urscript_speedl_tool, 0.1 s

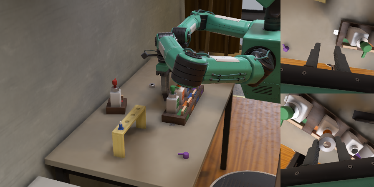R 171 683 1646, 0 100 0, -40 0 92, 34. L 92 652 1451, 0 100 0, 37 0 93, 30. Base. Camera 867, -1 43 91, 100 3 0

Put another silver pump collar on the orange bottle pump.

speedl(in_tool([-0.001, -0.004, 0.062, 0.00, 0.00, 0.00]), a=5) # right
rq_move(255) # right
speedl(in_tool([0.000, 0.000, 0.000, 0.00, 0.00, 0.00]), a=5) # left
rq_move(185) # left
set_base([0.000, 0.000, 0.00])
